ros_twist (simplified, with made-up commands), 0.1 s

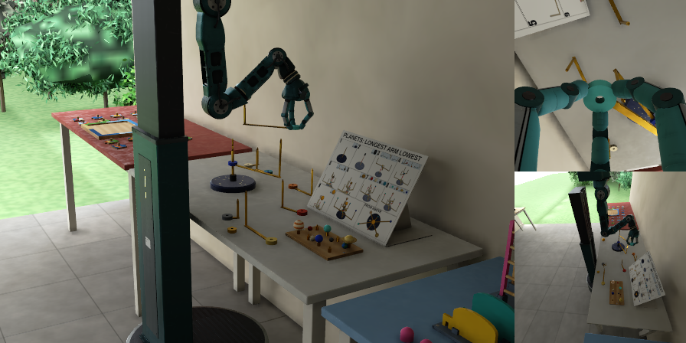R 357 -87 283, -1 -1 -100, -69 73 0, 28, tips 0 -23 151, 19 11 151, -19 11 151. Base. Camera -878 -1993 769, 47 84 -28, 87 -49 0

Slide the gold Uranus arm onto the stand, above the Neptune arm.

twist: {linear: {x: -0.033, y: 0.223, z: -0.021}, angular: {x: -0.01, y: 0.00, z: 0.66}}
gripper: {position: 0.014}
thumb: {thumb_x: 0.000, thumb_y: 0.000, thumb_z: 0.000}
index: {index_x: 0.000, index_y: 0.000, index_z: 0.000}
middle: {middle_x: 0.000, middle_y: 0.000, middle_z: 0.000}
cmd_vel: {linear: {x: 0.000, y: 0.000}, angular: {z: 0.00}}
